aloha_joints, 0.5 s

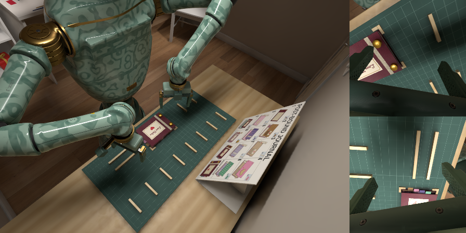R joints 87 57 -89 123 -131 103 107, 402 -232 124, 0 2 -100, -96 -28 -1, 110. L joints 122 12 -132 120 -99 56 -138, 363 67 104, 2 0 -100, 65 76 1, 110. Torso joints 330. Base. Camera 693 -396 780, -34 49 -80, 74 66 9
[2.137, 0.206, -2.298, 2.096, -1.729, 0.975, -2.415, 1.00, 1.512, 0.992, -1.550, 2.140, -2.287, 1.801, 1.870, 1.00, 0.330, 0.000, 0.000, 0.000]

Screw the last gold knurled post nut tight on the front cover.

[2.207, 0.400, -2.325, 2.078, -1.660, 1.061, -2.700, 1.00, 1.515, 0.993, -1.549, 2.141, -2.287, 1.803, 1.869, 1.00, 0.329, 0.000, 0.000, 0.000]
